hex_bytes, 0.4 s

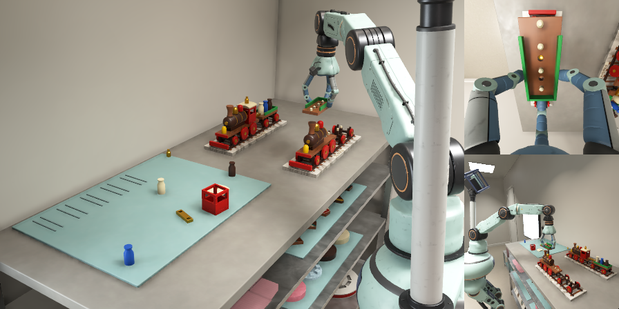R 301 467 1581, 0 100 -1, -46 0 89, 59, tips 0 -38 146, 33 18 147, -31 18 146. Base. Camera 683, 0 39 92, 100 -1 0

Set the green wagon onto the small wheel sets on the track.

7D180D8B7800800800B15800800800800800800800800800800800800
